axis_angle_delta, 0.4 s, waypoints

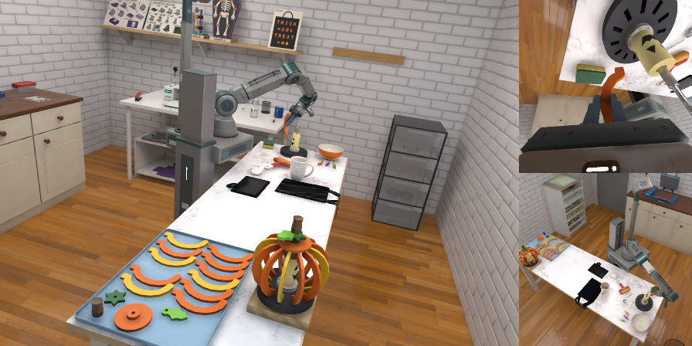R 529 -133 160, -55 31 -78, -63 -76 14, 19. Base. Camera -1486 -1126 738, 80 46 -38, 53 -84 11

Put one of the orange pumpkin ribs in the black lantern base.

position: 1.9 -2.4 -3.8; rotation: 0.69 -0.31 0.66 6.7; gripper: 0.0
base: 0.0 0.0 0.0
